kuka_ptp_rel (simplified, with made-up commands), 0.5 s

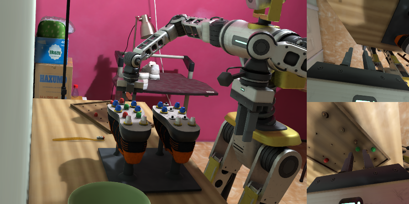R joints 77 89 -110 106 -100 59 -51, 308 -456 839, -1 0 -100, -94 34 0, 28. L joints 46 83 -34 123 -87 103 30, 330 359 1047, 0 0 -100, -14 -99 0, 30. Torso joints 458. Base. Camera 892 1043 1350, -41 -87 -28, -91 39 12

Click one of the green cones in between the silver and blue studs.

R: PTP_REL {A1 -0.67, A2 -0.74, A3 -0.43, A4 -0.94, A5 0.12, A6 -1.07, A7 -0.47}
L: PTP_REL {A1 0.02, A2 -0.05, A3 0.00, A4 -0.03, A5 -0.02, A6 0.04, A7 0.01}
